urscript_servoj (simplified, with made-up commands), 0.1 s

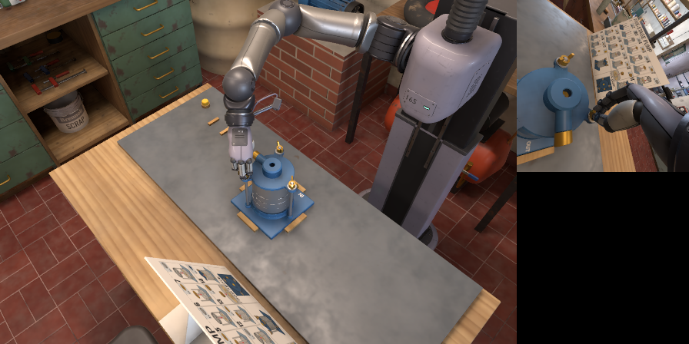R joints 108 52 74 85 -69 -56 -18, 577 -164 1037, -1 -2 -100, 70 71 -2, 1, tips 12 34 103, 19 44 103, 5 50 104, -8 34 49. Torso joints 782. Base. Camera 937 292 1755, -41 -47 -78, -73 68 -3
servoj([1.8930, 0.9125, 1.2988, 1.4804, -1.2027, -0.9718, -0.3095])
rq_move(253)
set_thumb([0.012, 0.034, 0.103])
set_index([0.019, 0.044, 0.103])
set_middle([0.005, 0.050, 0.104])
set_ring([-0.008, 0.034, 0.049])
set_torso([0.782])
set_base([0.000, 0.000, 0.0000])

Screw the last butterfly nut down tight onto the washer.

servoj([2.0291, 0.9056, 1.1375, 1.6718, -1.6116, -0.9068, 0.5315])
rq_move(255)
set_thumb([0.014, 0.041, 0.101])
set_index([0.019, 0.046, 0.104])
set_middle([0.005, 0.046, 0.103])
set_ring([-0.008, 0.034, 0.048])
set_base([0.000, 0.000, -0.0002])
